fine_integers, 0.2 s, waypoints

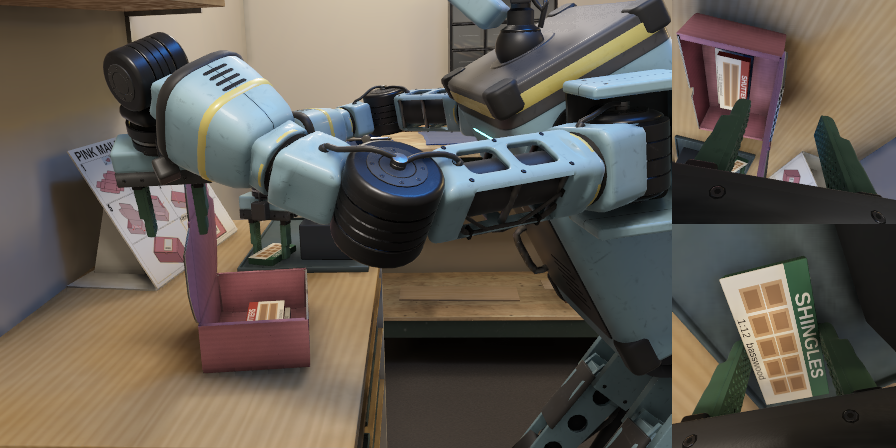R 524 -374 20, 0 1 -100, -91 42 1, 55. L 607 188 230, 0 -37 -93, 100 -1 0, 54. Base. Camera 435 1101 457, -3 -97 -25, -100 4 -4
52448,-37395,1979,-16904,26478,144,5467,60664,18824,22956,20172,20075,-3938,5361,0,0,0

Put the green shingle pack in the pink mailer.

52446,-37394,2480,-16913,26471,131,4986,60661,18827,22959,20171,20075,-3937,5361,16,-2,-1
